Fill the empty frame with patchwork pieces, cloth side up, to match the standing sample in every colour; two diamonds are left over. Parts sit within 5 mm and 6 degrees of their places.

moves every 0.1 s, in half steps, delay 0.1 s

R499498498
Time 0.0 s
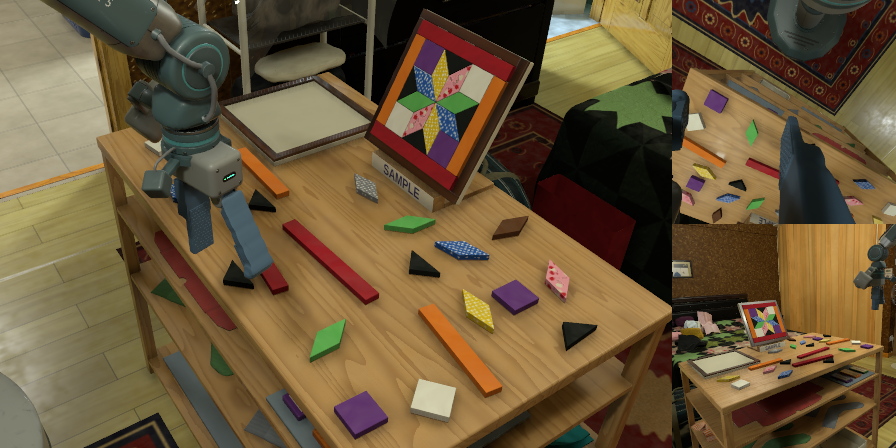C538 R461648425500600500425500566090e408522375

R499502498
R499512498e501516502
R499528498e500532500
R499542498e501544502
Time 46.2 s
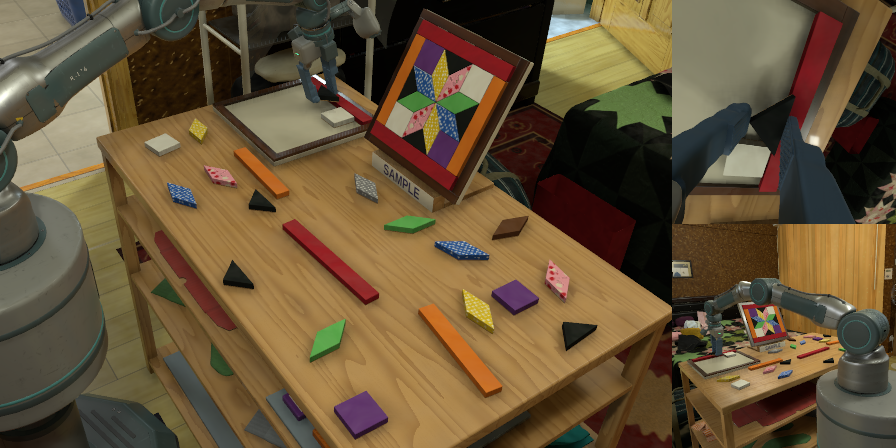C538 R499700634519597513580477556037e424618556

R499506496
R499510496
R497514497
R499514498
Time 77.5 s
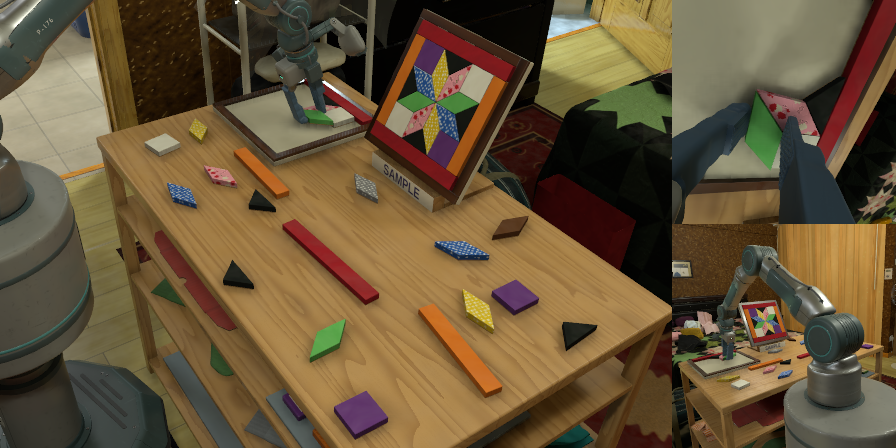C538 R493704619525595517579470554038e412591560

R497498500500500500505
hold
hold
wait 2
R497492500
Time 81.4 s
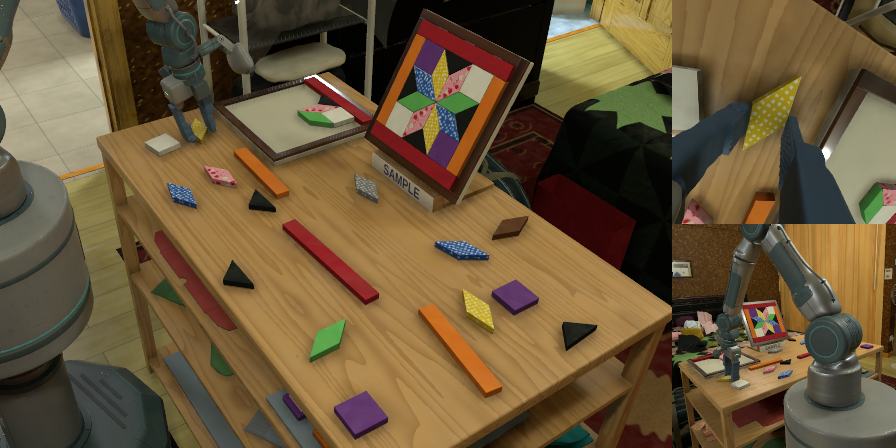C538 R431709604518597515576477561038e385567555

hold
R499498498500500500496
R499498498
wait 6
R500494497
R502484499
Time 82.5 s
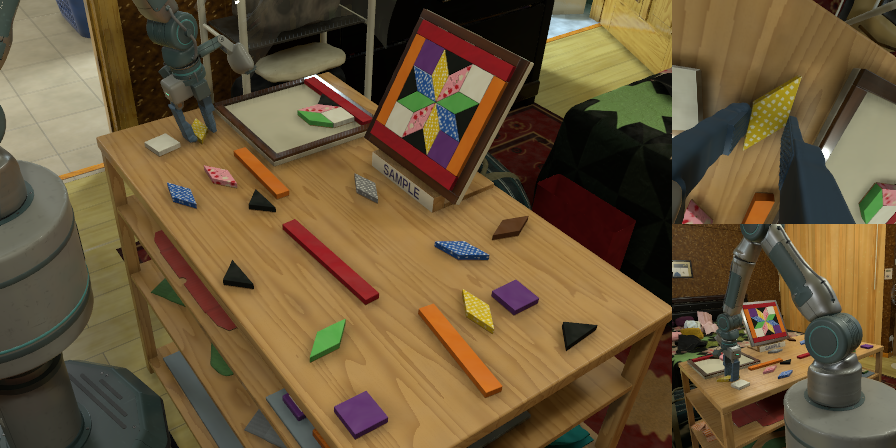C538 R431709604518597515576477561038e385567555

R504464502500502500500
R512448505500506500500
R539440514502518499500
R568446526502530499500
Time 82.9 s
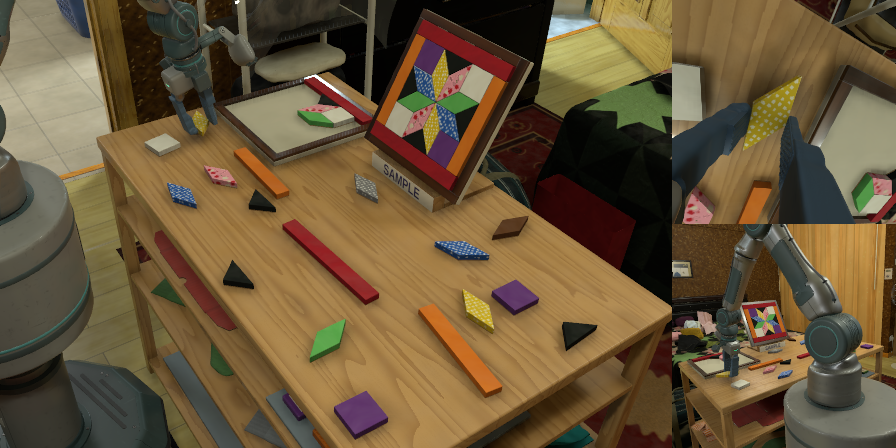C538 R433703605518597514577477560038e382564552

R595462536500540497500
R609482543500546494500
R615496543502548493500
R615504543502550493500
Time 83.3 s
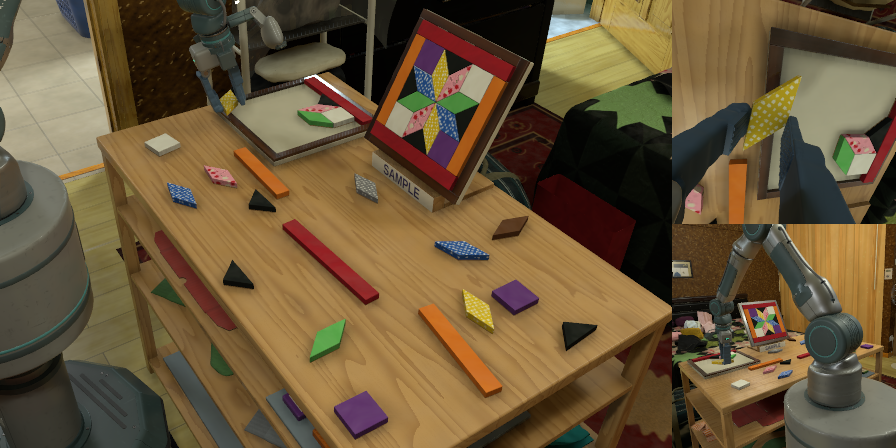C538 R451695612523597509590476537038e388568555

R616510545502550493500
R614512546501548492500
R605512541499544493500
R591512535500540494500
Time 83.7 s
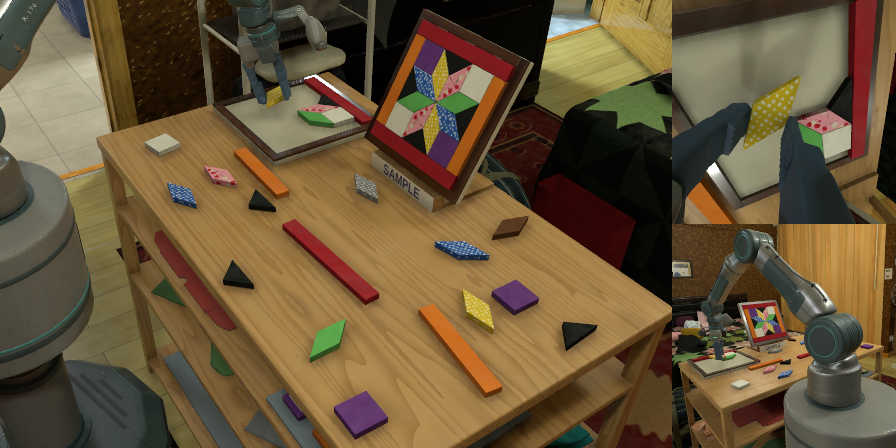C538 R476697622528596501596472503038e401583565

R562508523500526494500
R532504512500514494500
R510498505
hold
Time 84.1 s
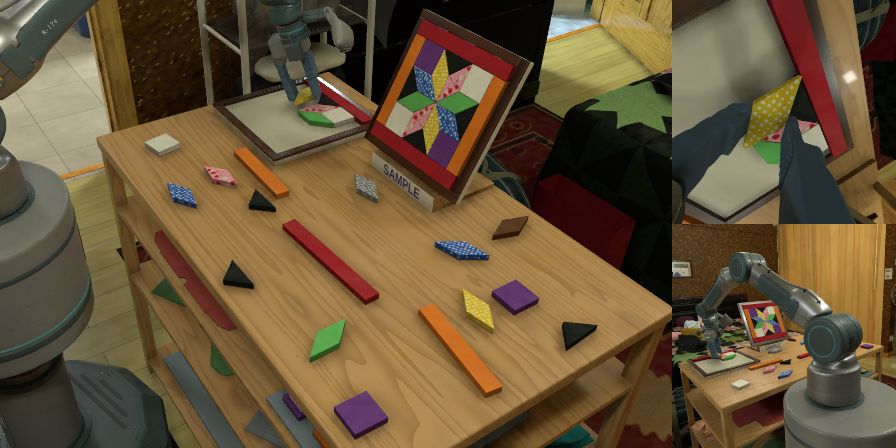C538 R490699627530595494594470483038e408597571

hold
hold
hold
R499500498499500498500
R499504498
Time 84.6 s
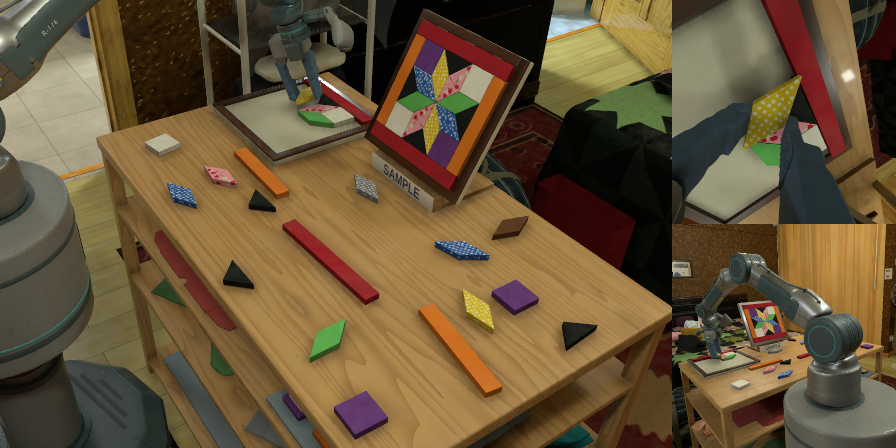C538 R491700627531595494593469482038e408597571

R497510500499502498500
R497514500
R499516498
R500512497
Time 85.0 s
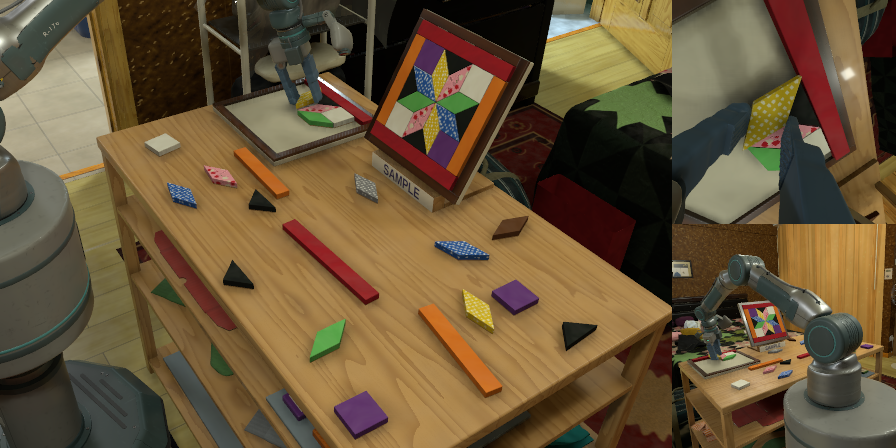C538 R490702628531595493593468482038e409599572

R500508497
R500504497
hold
R499500496
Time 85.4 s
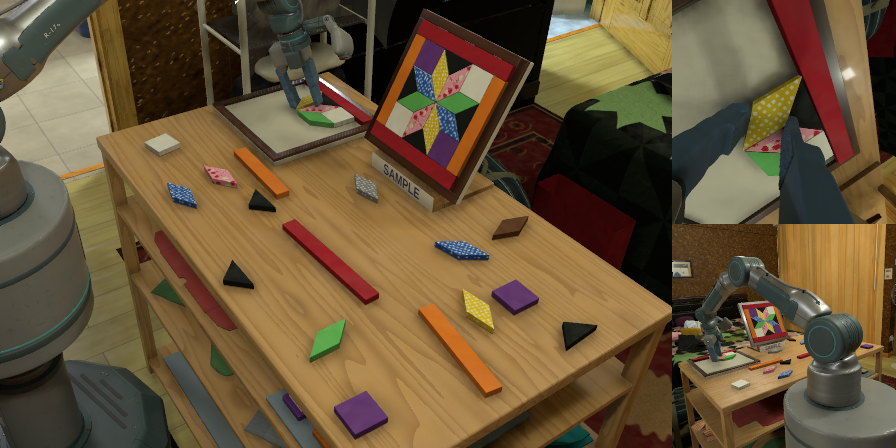C538 R491704627531595493593468482038e409600573

hold
R500500497
R500500497498500501510
R500500497498500501505
hold
